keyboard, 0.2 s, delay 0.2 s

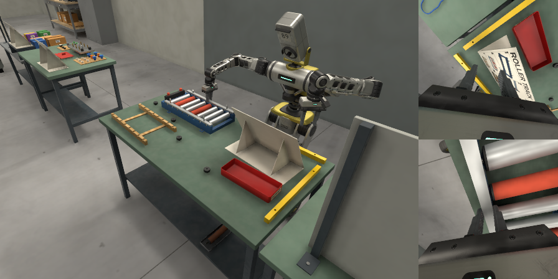R -3 852 1752, -4 100 4, -72 0 -69, 22. L 455 618 1031, 0 100 0, -100 0 1, 47. Base. Camera 937, 0 57 82, 100 0 0

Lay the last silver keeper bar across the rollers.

R> f2 s1 x22
